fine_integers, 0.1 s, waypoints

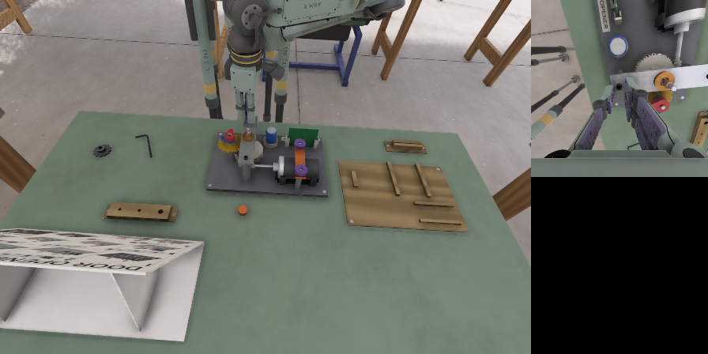R 476 -30 953, -1 1 -100, 95 -31 -1, 17. Base. Camera 1025 -79 1411, -59 12 -80, 14 99 4
47568,-2975,95345,-25334,-18413,60,1679,0,0,0

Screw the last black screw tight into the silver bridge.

47541,-2977,95341,-23141,-21073,-19,682,-41,9,-4
